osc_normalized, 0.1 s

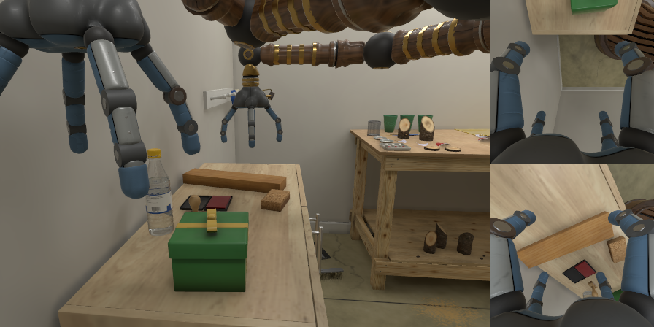R 849 -115 175, -1 0 -100, -78 63 0, 177, tips 0 -99 179, 98 0 179, 0 98 179, -98 0 179. L 341 508 296, 0 0 -100, 0 -100 0, 195, tips 0 110 179, 110 0 179, 0 -110 179, -110 0 179. Camera -13 584 370, 77 -59 -25, -62 -79 -2

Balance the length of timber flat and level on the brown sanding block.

[0.038, 0.063, -0.053, -0.006, 0.001, 0.116, -0.82, 0.000, 0.000, 0.000, 0.000, 0.000, 0.000, 0.000, 0.000, 0.000, 0.000, 0.000, 0.000, 0.000, 0.000, 0.000, 0.000, 0.000, 0.000, -1.00, 0.000, 0.000, 0.000, 0.000, 0.000, 0.000, 0.000, 0.000, 0.000, 0.000, 0.000, 0.000]
